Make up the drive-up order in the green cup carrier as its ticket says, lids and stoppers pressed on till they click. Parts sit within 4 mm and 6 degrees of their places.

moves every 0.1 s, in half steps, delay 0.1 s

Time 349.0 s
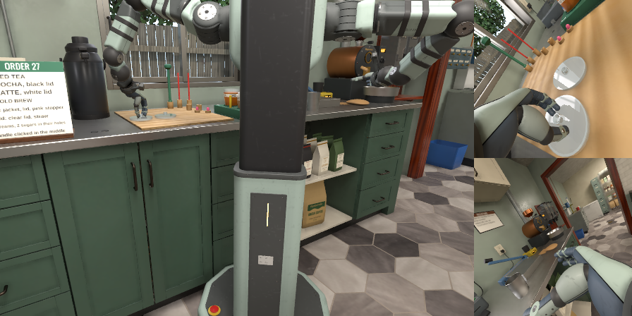C518 R638507564448518583585500553080t513484601i518594602m503595603r489595599e656463457 L400544553500600500479500402028t512481604i520441605m505441605r492466556e416437524

Lt500495500i500505500m500505500
L500500500t500494500i500505500m500505500
Lt500495500i500505500m500505500
Lt500495500i500506500m500505500
Lt500494500i500501500m500499500
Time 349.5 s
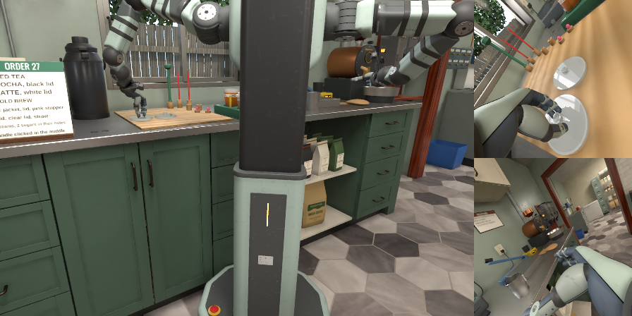C518 R638507564448518583585500553080t513484601i518594602m503595603r489595599e656463457 L399544553500600500480500402015t513476605i520448606m505448605r492466556e417437524

L501500498t500497500i500502500m500501500
Lt500493498i499503499m500503499r500500499
Lt501489496i499507497m500507497r500500497
L501498498t501485494i498509496m500508496
L501482498i499508497
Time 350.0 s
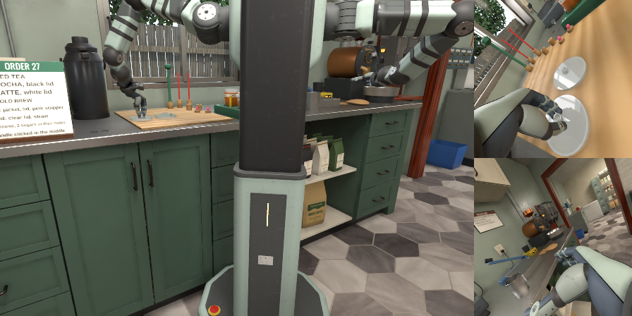C518 R638507564448518583585500553080t513484601i518594602m503595603r489595599e656463457 L399544553500600500480500402011t513474605i520451605m506450605r492466554e417437524

L500466500t501485495r500500498
L500460500t501489497i499505499m499505498r500500498
L501468498r500500498
L501482498r500500498
L499494497500502500500r500500498
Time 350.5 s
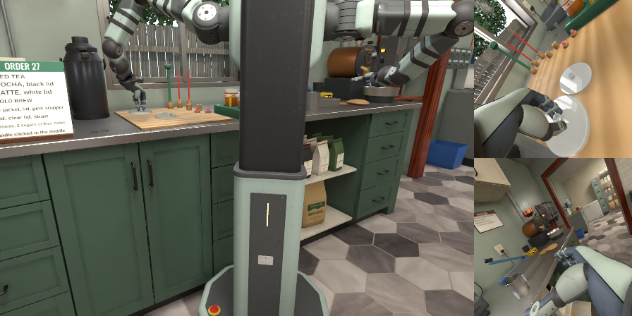C518 R638507564448518583585500553080t513484601i518594602m503595603r489595599e656463457 L399537553500600500480500402010t513474604i520451605m505450605r492466551e419432525

hold
Lr500500498
hold
hold
L511480504r500499499
L524460512
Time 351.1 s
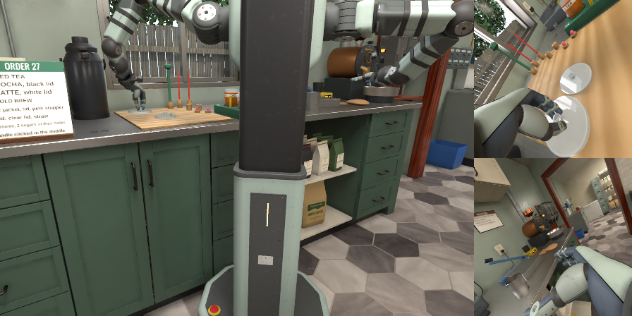C518 R638507564448518583585500553080t513484601i518594602m503595603r489595599e656463457 L399536553500600500479500402010t513474604i520451606m505450605r492466549e419431525

L548446528
L571446540
L585450548501500498500r500499499e560440523
L588456552
L590460552t501487497i499507498m500506498
